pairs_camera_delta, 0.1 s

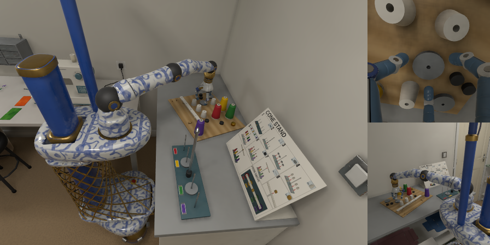R 144 -163 1294, -11 75 66, -19 -67 72, 70, tips 0 -43 146, 37 21 146, -37 21 146. Base. Camera 1603, 9 -75 -66

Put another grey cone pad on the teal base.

position x=+1 y=+1 z=+1 rotation rx=+0.3 ry=+0.2 rz=-0.2 grip=+1 thumb thumb_x=+0 thumb_y=+0 thumb_z=+0 index index_x=+0 index_y=+0 index_z=+0 middle middle_x=+0 middle_y=+0 middle_z=+0
